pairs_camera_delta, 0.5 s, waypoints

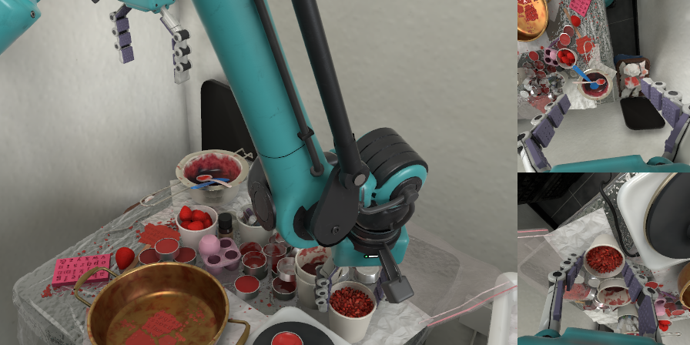R 128 171 749, -1 69 73, -100 4 -5, 65. L -169 -164 881, 0 82 57, -79 -35 51, 116. Camera 629, 0 -82 -57

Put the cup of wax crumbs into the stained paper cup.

R: position x=-1 y=-53 z=-35 rotation rx=+0.0 ry=+0.0 rz=+0.1 grip=-2 | L: position x=+0 y=+0 z=+0 rotation rx=+0.0 ry=+0.0 rz=-0.1
